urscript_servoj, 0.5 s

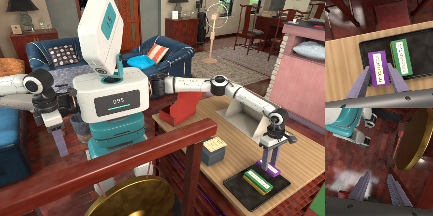R joints 154 58 -117 121 -48 100 -42, 301 -253 1171, 0 0 -100, 98 17 0, 50. L joints 101 57 -119 45 -70 73 -13, 550 587 934, 14 0 -99, 3 -100 0, 49. Torso joints 383. Base. Camera 948 -166 1680, -77 37 -53, 43 90 0
servoj([2.6961, 1.0165, -2.0410, 2.1102, -0.8389, 1.7463, -0.7251]) # right
rq_move(156) # right
servoj([1.7645, 0.9969, -2.0722, 0.7922, -1.2236, 1.2731, -0.2356]) # left
rq_move(157) # left
set_torso([0.383])
set_base([0.000, 0.000, 0.0000])

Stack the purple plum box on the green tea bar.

servoj([1.7853, 0.9755, -2.0806, 0.9919, -1.2824, 1.2243, 0.0246]) # left
rq_move(161) # left
